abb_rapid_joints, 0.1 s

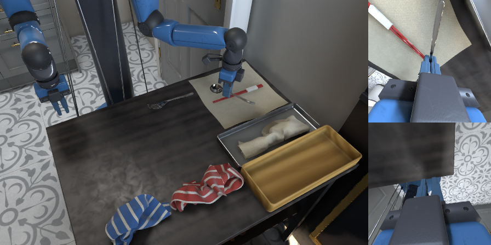R joints -33 0 106 0 -106 2, 376 -27 82, 0 0 -100, 51 -86 0, 14. L joints 63 3 100 0 -102 3, 248 546 65, 0 0 -100, 91 -41 0, 5. Torso joints 704. Base. Camera 1026 428 790, -65 -4 -76, -5 100 -1
T_ROB_R: MoveAbsJ [-32.6,-0.1,105.9,-0.2,-106.0,2.1], vmax, fine, tool0;
T_ROB_R: g_MoveTo 13.9;
T_ROB_L: MoveAbsJ [63.1,2.5,99.7,0.1,-102.4,2.6], vmax, fine, tool0;
T_ROB_L: g_MoveTo 5.3;
Set_torso [703.8];
Set_base [0.0,0.0,0.0];

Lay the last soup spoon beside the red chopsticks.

T_ROB_L: MoveAbsJ [64.7,3.4,98.3,0.1,-101.8,9.5], vmax, fine, tool0;
T_ROB_L: g_MoveTo 4.5;
Set_base [0.0,0.1,0.0];
